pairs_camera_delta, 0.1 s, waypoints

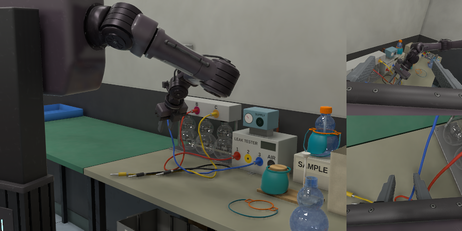R -29 46 1742, -23 69 69, 87 -17 47, 34. L -281 -282 1756, 95 13 -30, -31 4 -95, 110. Base. Camera 522, 0 -98 -18

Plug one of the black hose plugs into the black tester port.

R: position x=+8 y=+8 z=-8 rotation rx=-1.0 ry=-5.0 rz=-1.1 | L: position x=+0 y=+1 z=+0 rotation rx=+0.1 ry=+0.0 rz=+0.0 | base forward=+1 left=+0 turn_left=+0.0
